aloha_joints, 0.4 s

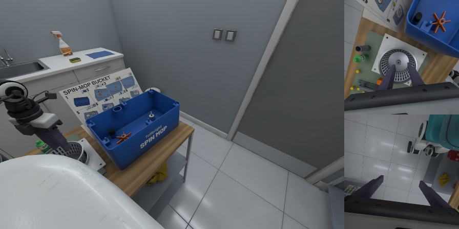R joints 120 73 -86 128 -62 110 -120, 301 -300 323, 0 0 -100, 0 100 0, 128. L joints 87 132 -93 114 -90 85 9, 135 597 140, 0 0 -100, 45 -89 1, 42. Torso joints 393. Base. Head 34 40. Camera 140 48 571, 63 43 -65, 56 -83 0
[1.524, 2.304, -1.619, 1.982, -1.570, 1.481, 0.149, 0.33, 2.090, 1.277, -1.504, 2.226, -1.088, 1.913, -2.103, 1.00, 0.393, 0.000, 0.000, 0.000, 0.599, 0.701]

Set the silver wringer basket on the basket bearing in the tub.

[1.519, 2.349, -1.703, 1.969, -1.606, 1.401, 0.092, 0.33, 2.089, 1.278, -1.505, 2.228, -1.089, 1.912, -2.103, 1.00, 0.393, 0.000, 0.000, 0.000, 0.598, 0.701]
